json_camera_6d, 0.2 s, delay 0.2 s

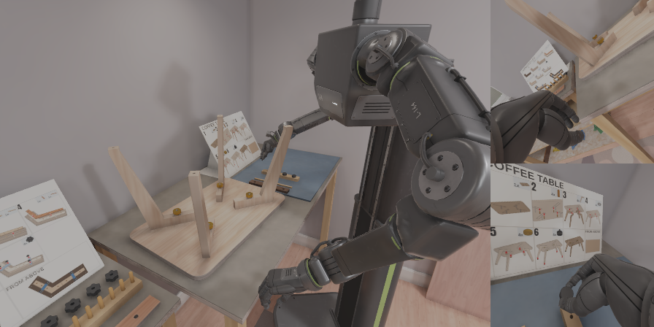R 89 -38 1344, -40 87 27, -23 -39 89, 9, tips 13 21 105, 14 49 107, 5 38 53, -9 35 47, -18 35 43. L 69 323 627, -19 89 42, 95 27 -14, 13, tips 13 -27 104, 17 -52 106, 3 -52 105, -11 -52 102, -23 -54 92. Base. Camera 605, -1 -92 -39
{"right": {"position": [0.089, -0.038, 1.344], "rotation": [-0.885, -0.294, -0.360, -0.234, -0.387, 0.892], "gripper": 0.009, "thumb": [0.013, 0.021, 0.105], "index": [0.014, 0.049, 0.107], "middle": [0.005, 0.038, 0.053], "ring": [-0.009, 0.035, 0.047], "little": [-0.018, 0.035, 0.043]}, "left": {"position": [0.069, 0.323, 0.627], "rotation": [0.234, -0.372, 0.898, 0.954, 0.265, -0.139], "gripper": 0.013, "thumb": [0.013, -0.027, 0.104], "index": [0.017, -0.052, 0.106], "middle": [0.003, -0.052, 0.105], "ring": [-0.011, -0.052, 0.102], "little": [-0.023, -0.054, 0.092]}, "base": [0.000, 0.000, 0.000]}

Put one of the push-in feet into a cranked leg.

{"right": {"position": [0.013, -0.115, 1.284], "rotation": [-0.820, -0.169, -0.546, -0.465, -0.359, 0.809], "gripper": 0.000, "thumb": [0.014, 0.035, 0.101], "index": [0.016, 0.033, 0.101], "middle": [0.005, 0.038, 0.053], "ring": [-0.009, 0.035, 0.047], "little": [-0.018, 0.035, 0.042]}, "left": {"position": [0.069, 0.323, 0.627], "rotation": [0.234, -0.372, 0.898, 0.954, 0.265, -0.139], "gripper": 0.013, "thumb": [0.013, -0.027, 0.104], "index": [0.017, -0.052, 0.106], "middle": [0.003, -0.052, 0.106], "ring": [-0.011, -0.052, 0.102], "little": [-0.023, -0.054, 0.092]}, "base": [0.000, 0.000, 0.000]}
